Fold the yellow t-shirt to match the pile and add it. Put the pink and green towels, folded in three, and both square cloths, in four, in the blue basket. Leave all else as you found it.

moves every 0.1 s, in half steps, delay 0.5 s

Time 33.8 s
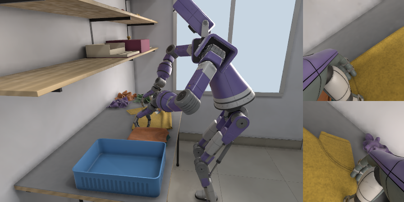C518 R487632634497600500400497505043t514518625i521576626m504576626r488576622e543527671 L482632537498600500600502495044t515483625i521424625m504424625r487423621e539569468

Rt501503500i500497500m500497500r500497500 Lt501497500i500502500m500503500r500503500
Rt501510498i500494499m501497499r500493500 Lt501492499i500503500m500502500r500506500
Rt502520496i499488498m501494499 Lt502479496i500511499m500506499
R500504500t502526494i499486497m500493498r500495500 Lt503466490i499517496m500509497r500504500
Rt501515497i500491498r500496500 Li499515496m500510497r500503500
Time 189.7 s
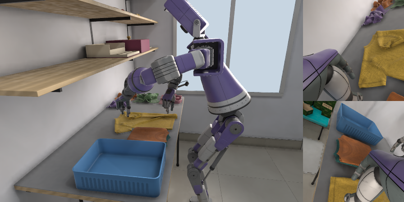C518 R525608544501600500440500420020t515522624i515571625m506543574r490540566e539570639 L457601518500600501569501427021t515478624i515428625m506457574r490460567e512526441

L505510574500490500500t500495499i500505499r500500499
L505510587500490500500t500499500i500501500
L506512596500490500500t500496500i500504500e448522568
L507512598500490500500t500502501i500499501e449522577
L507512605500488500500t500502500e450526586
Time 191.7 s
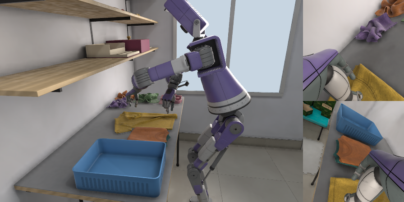C518 R525608544500600500440500420020t515522624i515571625m506543574r490540566e539570639 L462614589501600499588499452017t515476624i515430626m506457574r490460566e488546504

L500536506
L501528504
R501504498500498500500 L498516493
R499508496500496500500 L494506481
R500508494500494500500 L489502473e494492476
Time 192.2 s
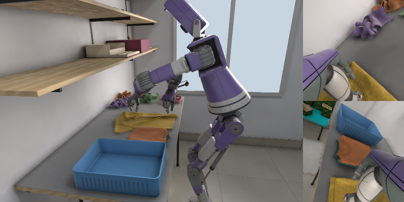C518 R525608544501600500440500420020t515522624i515571625m506543574r490540566e539570639 L462625592500600500588500452017t515476624i515430626m506457574r490460566e491552508

R500508494500492500500 L488500468e492490474
R500508494500492500500 L487500466
R500510494500494500500 L488502464
R500510494500494500500 L486502463
R502508494500494500500 L486502461
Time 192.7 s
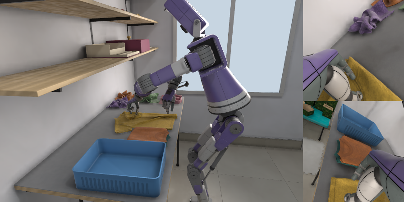C518 R525609544500600500443500418020t515522624i515571625m506543574r490540566e539570639 L461629589500600500588500452017t515476624i515430626m506457574r490460566e492554507

R501508496500494500500 L486502461
R500508494500492500500 L487502459
R500508494500492500500 L487500459e499488468
R500510494500494500500 L485500459e499486468
R500510494500494500500 L486500461e499490468
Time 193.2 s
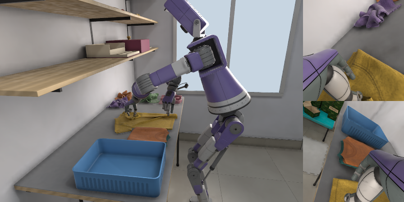C518 R525612542500600500448500415020t515522624i515571625m506543574r490540566e538570638 L458630579500600500588500452017t515476624i515430626m506457574r490460566e491553498

R500508494500492500500e491496497 L488500462500502500500t500501500e501492467
R500508494500492500500e490494499 L486490461500508500500e500482464
R499508496500494500500 L487480459500516500500
R499510496500494500500 L489472460500520500500
R500508494500494500500 L488464462500520500500t500501500i500500499
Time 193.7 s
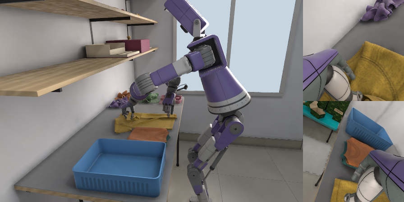C518 R525614540500600500453500411020t515522624i515571625m506543574r490540566e538570637 L454630569500600500588500452017t515476624i515430626m506457574r490460566e491551489

R502508494500494500500 L488468462500520500500
R502508494500494500500 L487476459501520498500
R500508494500492500500 L486488457501524498500
R500508494500492500500 L486498455500528500500
R500510494500494500500 L485502452500528500500e497458484
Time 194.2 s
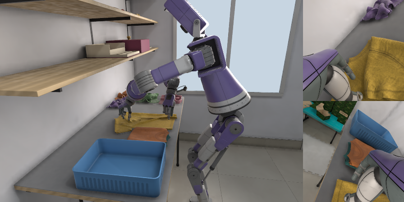C518 R525616539500600500459501409020t515522624i515571625m506543574r490540566e536570636 L451624558499600500580500440018t515477624i515430626m506457574r490460566e491544478

R500510494500494500500 L486502450500528500500e494452492
R499508496499494502500 L485502452500526500500e498460493
R499506496499494502500 L486502455500524500500e504482489
R501508496500494500500 L484502456500524500500
R500508494500494500500t500501500 L485504459500526500500
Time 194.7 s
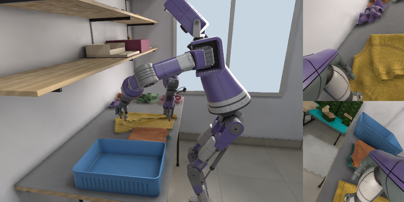C518 R525619537500600501465501406020t515522624i515571625m506543574r490540566e535570635 L448621546500600500565500424019t515477624i515430625m506457574r490460566e492535470

R500508494500494500500 L490504462502530501500
R500508494500492500500 L492502468502530501500
R499506496 L495500479502522501500
hold
hold
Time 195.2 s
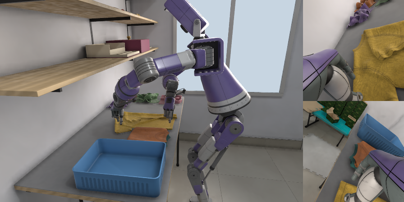C518 R526621536499600500470500404020t515522624i515571625m506543574r490540566e534569634 L444622534500600500546500411019t515477624i515430625m506457574r490460566e494533465

hold
R500510500 L500510500
R500518500498500499500 L501520498
R501524498 L501526496
R501526498498498499500 L499526496
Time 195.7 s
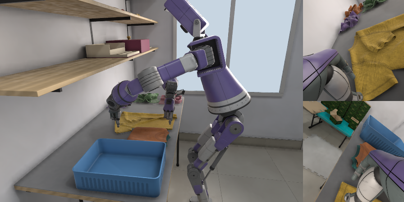C518 R525622535499600500474500403019t515523624i515571625m506543574r490540566e533569633 L442622530500600502532502405019t515477624i515430625m506457574r490460566e497539462

R501526498498498499500 L499528497
R498522499 L498524499499502502500
R498518499 L500518500
R500514500 L500512500e496502505
R502512501 L501512498
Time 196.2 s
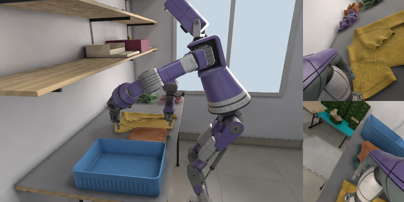C518 R526627535500600499474499403019t515523624i515571625m506543574r490540566e534571633 L443627529500600502532502405019t515477624i515430625m506457574r490460566e497543463

R500510500 L501510498
R500506500 L500506500
R500506500 L500506500
L500504500
hold
